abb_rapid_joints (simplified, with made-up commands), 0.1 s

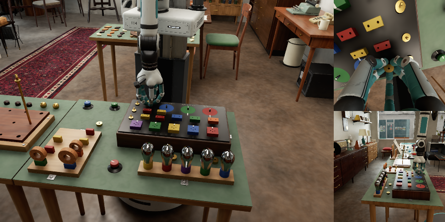R joints -17 40 136 3 4 166, 372 97 93, 0 0 -100, -89 -47 0, 18, tips 0 -18 146, 16 -5 146, 10 13 146, -10 14 147, -18 -6 147. Torso joints 812. Base. Camera 1265 424 633, -82 -23 -53, -29 96 3
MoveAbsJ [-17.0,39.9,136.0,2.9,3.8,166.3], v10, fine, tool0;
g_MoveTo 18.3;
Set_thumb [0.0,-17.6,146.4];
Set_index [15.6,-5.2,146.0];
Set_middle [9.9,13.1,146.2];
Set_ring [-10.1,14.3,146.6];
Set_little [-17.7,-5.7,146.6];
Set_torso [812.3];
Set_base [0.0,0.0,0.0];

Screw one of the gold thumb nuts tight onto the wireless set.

MoveAbsJ [-17.1,39.8,136.2,2.4,3.8,165.4], v20, fine, tool0;
g_MoveTo 4.4;
Set_thumb [0.0,-15.1,144.9];
Set_index [12.1,-3.7,144.0];
Set_middle [7.4,10.1,144.2];
Set_ring [-7.6,10.3,144.6];
Set_little [-13.2,-4.2,144.6];
Set_base [0.1,0.1,0.0];
